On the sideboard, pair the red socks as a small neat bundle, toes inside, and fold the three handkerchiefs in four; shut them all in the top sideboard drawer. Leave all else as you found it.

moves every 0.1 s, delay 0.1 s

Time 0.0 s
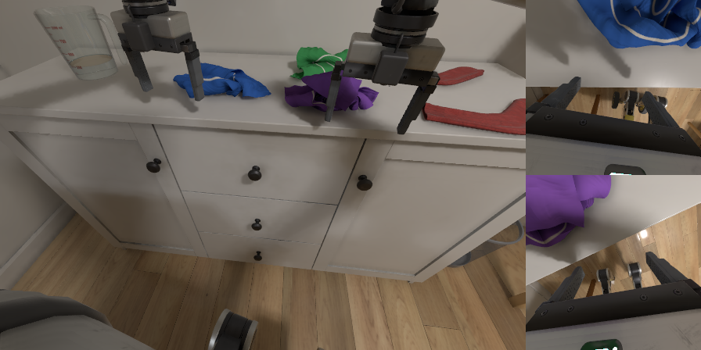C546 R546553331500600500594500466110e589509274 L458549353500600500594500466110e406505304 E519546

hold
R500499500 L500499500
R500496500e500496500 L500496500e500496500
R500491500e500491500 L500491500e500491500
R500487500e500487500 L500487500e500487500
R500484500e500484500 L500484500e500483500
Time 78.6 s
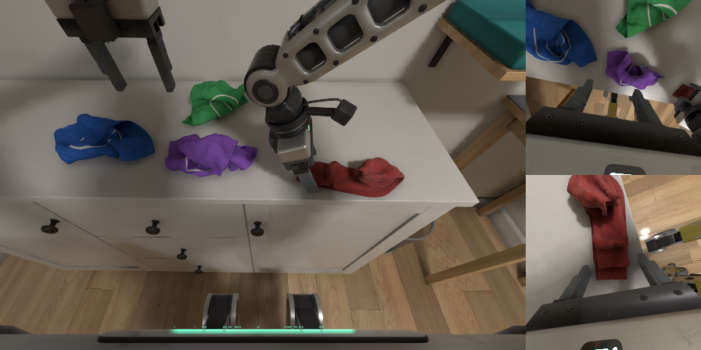C554 R528591315542591495489500401085e555493299 L454551330500600500600500496070e399498284 E500554

hold
hold
hold
R500501500500500500497
hold
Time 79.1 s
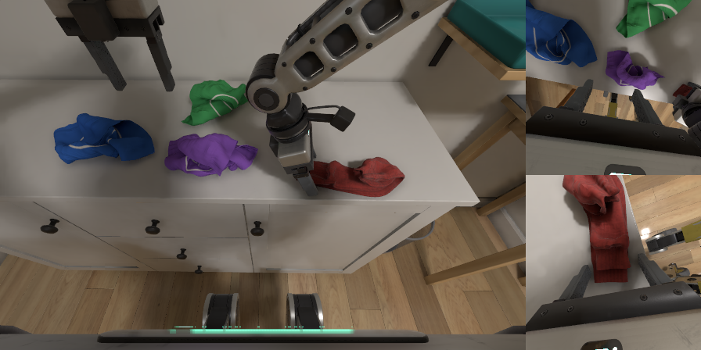C554 R528592315542591495488500401085e553493299 L454551330500600500600500497070e399497284 E500554

R500501500500500500497
hold
R500501500500500500497
hold
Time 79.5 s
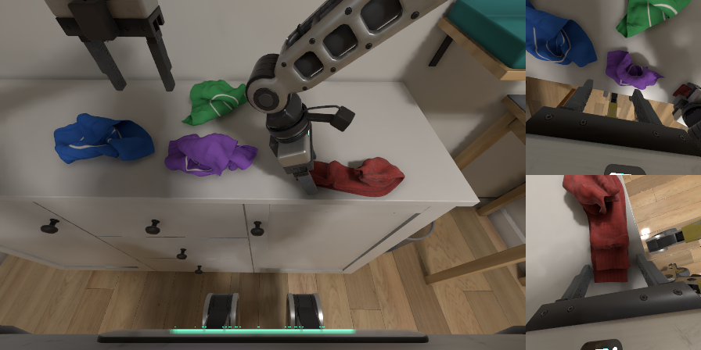C554 R528592315542591495488500401080e553493299 L454551330500600500600500497070e399497284 E500554

R500501500500500501497
hold
R500501500500500500497
hold
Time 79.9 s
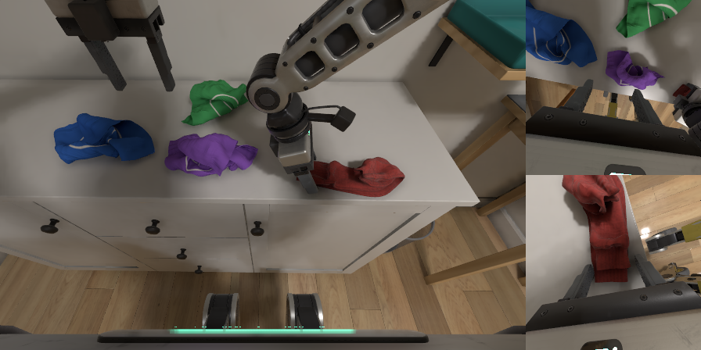C554 R528592315542591495488500401074e554493299 L454551330500600500600500497070e399497284 E500554

R500501500500500500496
hold
R500501500500500500497
hold
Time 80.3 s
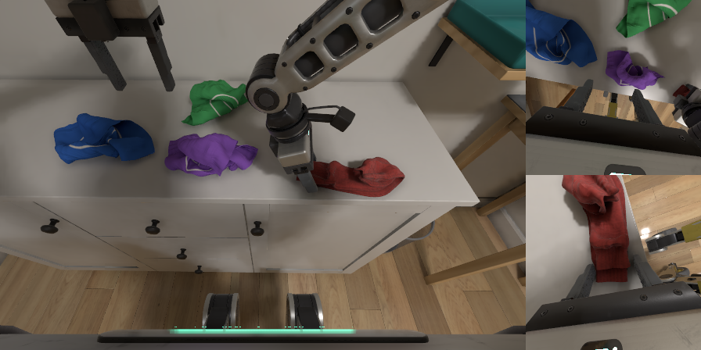C554 R528592315542591495488500401068e553493299 L454551330500600500600500497070e399497284 E500554

R500501500500500500497
hold
R500501500500500500497
hold
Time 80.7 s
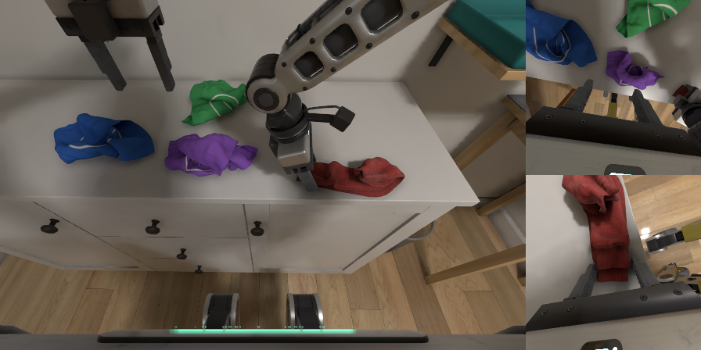C554 R528592315542591495488500401063e553493299 L454551330500600500600500497070e399497284 E500554

R500501500500500500497
hold
R500501501500500500497
hold
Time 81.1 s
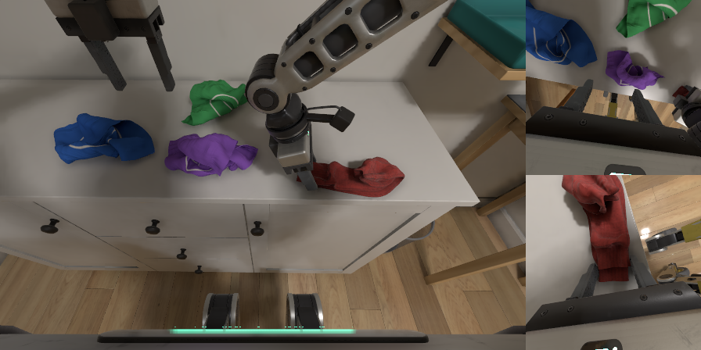C554 R528592315542591495488500401058e553493299 L454551330500600500600500497070e399497284 E500554

R501501500500500500497
hold
R501501500500500500497
hold
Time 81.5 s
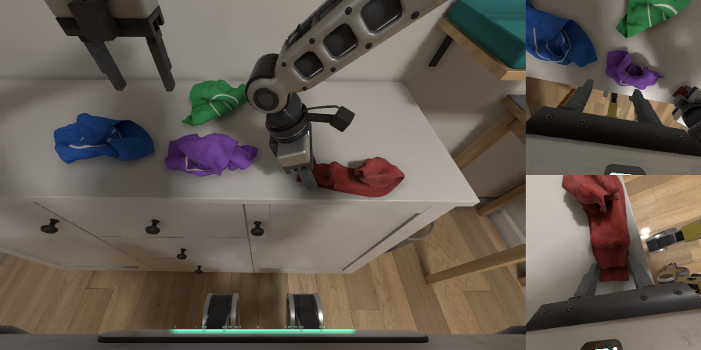C554 R528592315542591495488500401052e553493299 L454551330500600500600500497070e399497284 E500554

hold
R500501500500500500497
hold
R500501500500500500497
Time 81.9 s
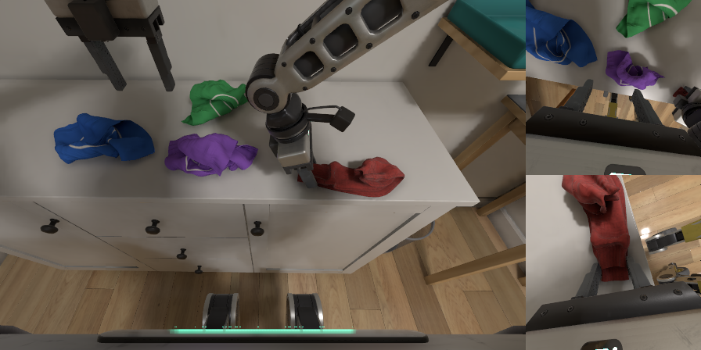C554 R528592315542591495488500401047e553493299 L454551330500600500600500497070e399497284 E500554

hold
R501501501500500500497
hold
R501501500500500500497
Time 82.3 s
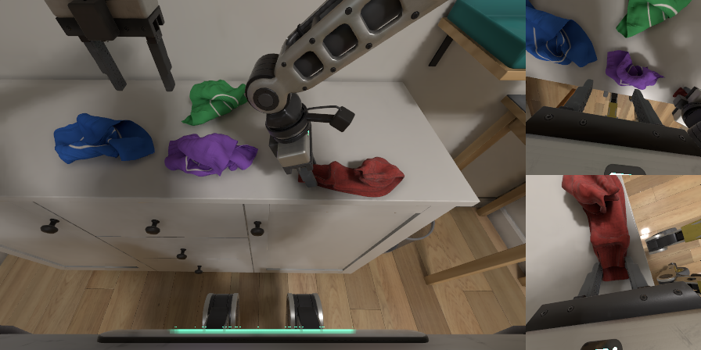C554 R528592315542591495488500401041e553493299 L454551330500600500600500497070e399497284 E500554

hold
R500501500500500500497
hold
R500501500500500500497
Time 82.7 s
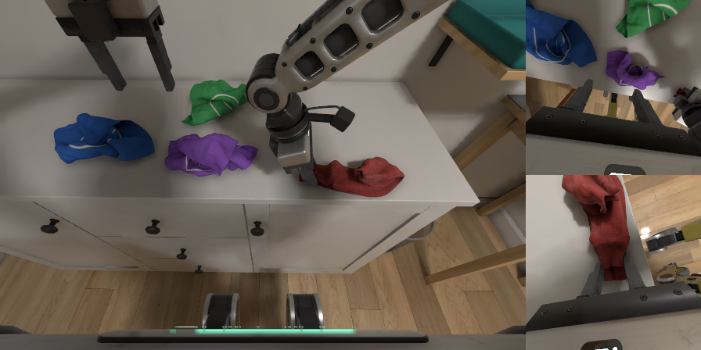C554 R528592315542591495488500401036e554493299 L454551330500600500600500497070e399497284 E500554

hold
R501501500500500500497
hold
R501501500500500500497
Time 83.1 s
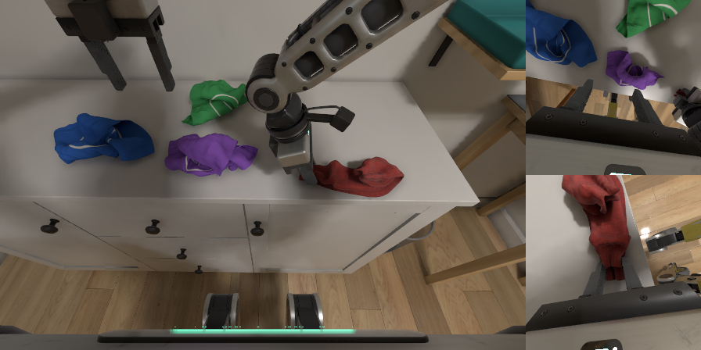C554 R528592315542591495488500401031e554493299 L454551330500600500600500497070e399497284 E500554

hold
R500501501500500500497
hold
R500501500500500500497
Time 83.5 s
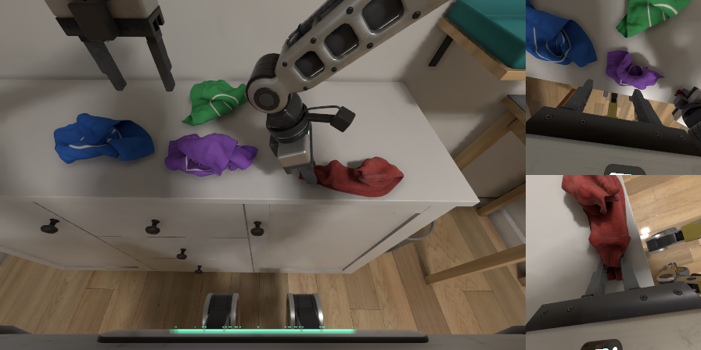C554 R528592315542591495488500401025e554493299 L454551330500600500600500497070e399497284 E500554

hold
R500501500500500500497
hold
R500501500500500500497
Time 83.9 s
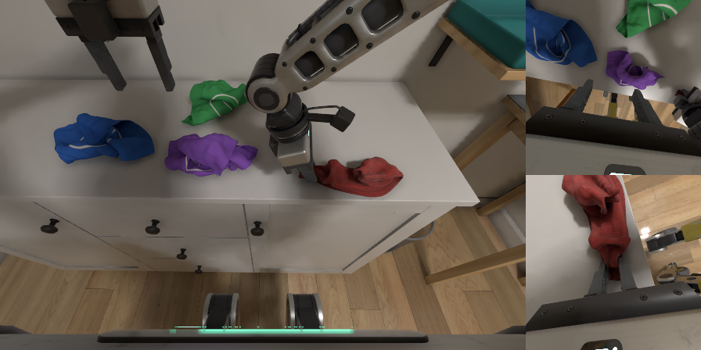C554 R528592315542591495488500401020e554493299 L454551330500600500600500497070e399497284 E500554

hold
R501501500500500500497
hold
R501500500500500500497
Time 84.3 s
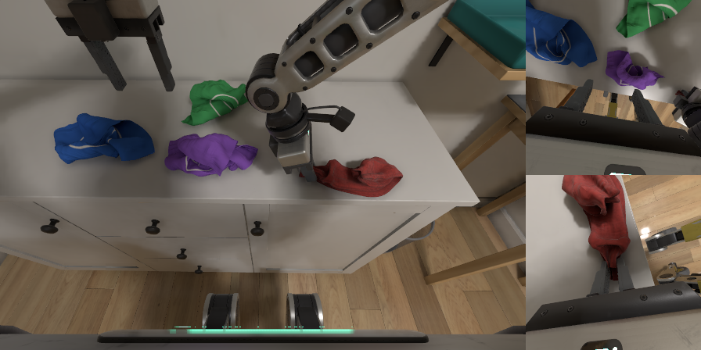C554 R528592315542591495488500401015e554493299 L454551330500600500600500497070e399497284 E500554

hold
R500500500500500500497
hold
R500501501500500500497
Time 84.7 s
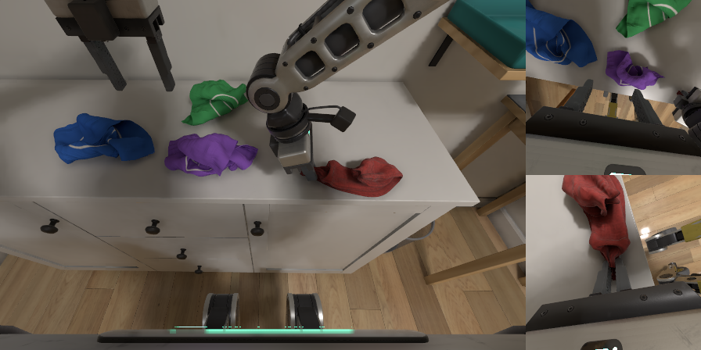C554 R528592315542591495488500401010e554493299 L454551330500600500600500497070e399497284 E500554

hold
R500500500
hold
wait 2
R502496500500499503500
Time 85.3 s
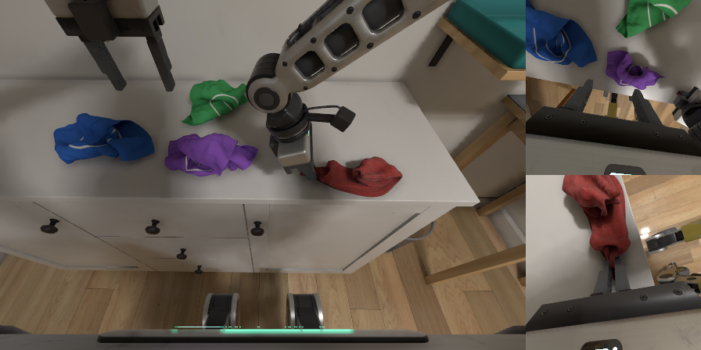C554 R528592315542591495488500401008e554493299 L454551330500600500600500497070e399497284 E500554

R503491499500497507500
R504489499501497509500
R504489499501497509500
R504489499500497509500
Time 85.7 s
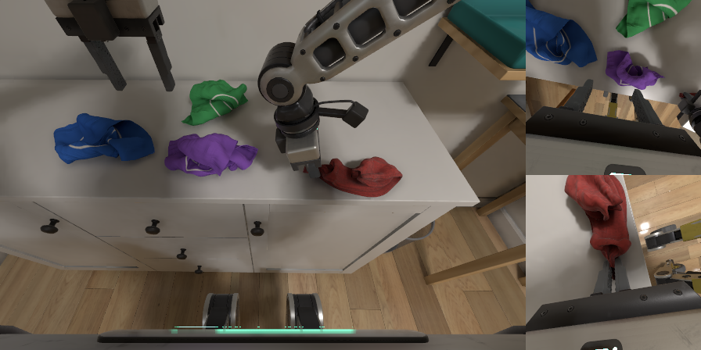C554 R529589315534594497491500400008e560490297 L454551330500600500600500497070e399497284 E500554

R504488499500497509500
R505488498500497509500
R505489498500497509500
R507490498500498510500
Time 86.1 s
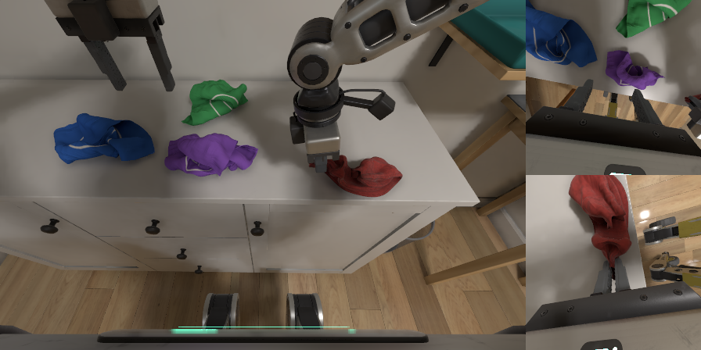C554 R531584315521598499495500400008e572487293 L454551330500600500600500497070e399497284 E500554

R509490499500498511500
R511491499500497511500e535500485
R512491499500497511500
R512491498500498511500e540511483
